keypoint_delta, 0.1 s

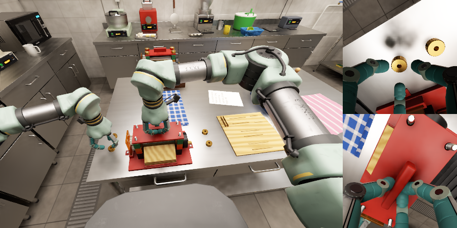R -53 414 331, 0 100 10, 12 10 -99, 8, tips 0 -17 146, 6 8 143, -6 8 143. L -280 522 339, 1 100 -1, -15 1 99, 37, tips 0 27 146, 23 -13 147, -23 -13 146. Base. Head -7 45. Camera 570, 0 71 71, 100 0 0

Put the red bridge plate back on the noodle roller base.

R501501500500502492498500508t500509496i494494496m506494496 L500500500499500504501500495t500500500i500500500m500500500 B500500500
